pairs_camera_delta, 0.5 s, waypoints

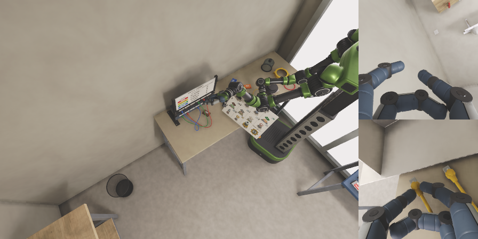R 756 -125 1882, -26 87 41, -65 -47 60, 0, tips 0 -12 146, 12 11 147, -12 -22 98. L 175 -113 1279, -94 31 14, 4 53 -85, 0, tips 0 8 145, 12 -29 147, -12 22 97. Base. Camera 2552, -5 -44 -89

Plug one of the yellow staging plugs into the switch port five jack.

R: position x=-32 y=-168 z=-117 rotation rx=+5.4 ry=-20.4 rz=+21.2 thumb thumb_x=+0 thumb_y=+12 thumb_z=-4 index index_x=+0 index_y=-18 index_z=-8 middle middle_x=+0 middle_y=+0 middle_z=-1 | L: position x=+1 y=+0 z=+0 grip=+1 thumb thumb_x=+0 thumb_y=+0 thumb_z=+0 index index_x=+0 index_y=+1 index_z=+0 middle middle_x=+0 middle_y=+0 middle_z=+0 | base forward=+0 left=+0 turn_left=+0.0
